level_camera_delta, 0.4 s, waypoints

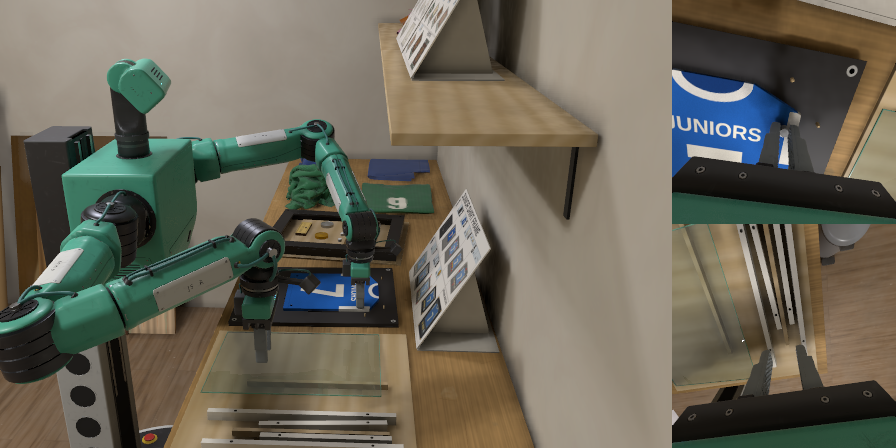R -134 631 1006, -1 100 1, -5 1 -100, 30. L 58 797 1500, 0 100 0, -3 0 -100, 11. Base. Camera 831, 0 36 93, 100 1 0

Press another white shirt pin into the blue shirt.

R500499501500500500500 L501500500500500500514 B500500500
